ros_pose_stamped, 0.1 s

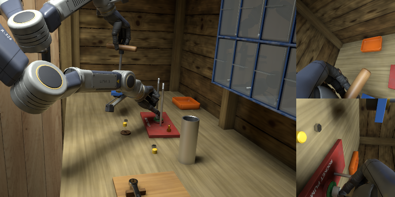R 636 112 54, 76 0 -65, 1 100 2, 0, tips 15 39 124, 17 50 125, 6 44 68, -10 41 61, -22 40 55. L 497 235 284, 0 0 -100, -71 -71 0, 19, tips 17 -25 125, 21 -64 124, 5 -54 126, -13 -54 122, -28 -57 109. Base. Camera 429 -817 377, 17 95 -27, 99 -16 5
right_pose: {position: {x: 0.6362, y: 0.1122, z: 0.0537}, orientation: {x: 0.010, y: 0.909, z: 0.004, w: 0.416}}
right_gripper: {position: 0.0000}
right_thumb: {thumb_x: 0.0147, thumb_y: 0.0391, thumb_z: 0.1245}
right_index: {index_x: 0.0168, index_y: 0.0500, index_z: 0.1252}
right_middle: {middle_x: 0.0060, middle_y: 0.0438, middle_z: 0.0684}
right_ring: {ring_x: -0.0097, ring_y: 0.0409, ring_z: 0.0608}
right_little: {little_x: -0.0216, little_y: 0.0400, little_z: 0.0549}
left_pose: {position: {x: 0.4967, y: 0.2350, z: 0.2840}, orientation: {x: -0.924, y: 0.383, z: 0.000, w: 0.001}}
left_gripper: {position: 0.0188}
left_thumb: {thumb_x: 0.0165, thumb_y: -0.0251, thumb_z: 0.1245}
left_index: {index_x: 0.0208, index_y: -0.0637, index_z: 0.1245}
left_middle: {middle_x: 0.0050, middle_y: -0.0540, middle_z: 0.1262}
left_ring: {ring_x: -0.0127, ring_y: -0.0541, ring_z: 0.1217}
left_little: {little_x: -0.0278, little_y: -0.0566, little_z: 0.1091}
base: {forward: 0.0000, left: 0.0000, turn_left: 0.000}

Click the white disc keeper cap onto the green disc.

right_pose: {position: {x: 0.6347, y: 0.1109, z: 0.0389}, orientation: {x: 0.008, y: 0.913, z: -0.002, w: 0.407}}
right_thumb: {thumb_x: 0.0157, thumb_y: 0.0431, thumb_z: 0.1225}
right_index: {index_x: 0.0179, index_y: 0.0473, index_z: 0.1243}
right_middle: {middle_x: 0.0060, middle_y: 0.0438, middle_z: 0.0683}
right_ring: {ring_x: -0.0098, ring_y: 0.0410, ring_z: 0.0613}
right_little: {little_x: -0.0213, little_y: 0.0400, little_z: 0.0548}
left_pose: {position: {x: 0.4980, y: 0.2355, z: 0.2842}, orientation: {x: -0.924, y: 0.383, z: 0.001, w: 0.000}}
left_gripper: {position: 0.0043}
left_thumb: {thumb_x: 0.0135, thumb_y: -0.0371, thumb_z: 0.1215}
left_index: {index_x: 0.0207, index_y: -0.0618, index_z: 0.1240}
left_middle: {middle_x: 0.0050, middle_y: -0.0442, middle_z: 0.1213}
left_ring: {ring_x: -0.0127, ring_y: -0.0544, ring_z: 0.1217}
left_little: {little_x: -0.0277, little_y: -0.0565, little_z: 0.1091}
base: {forward: 0.0000, left: 0.0001, turn_left: 0.000}
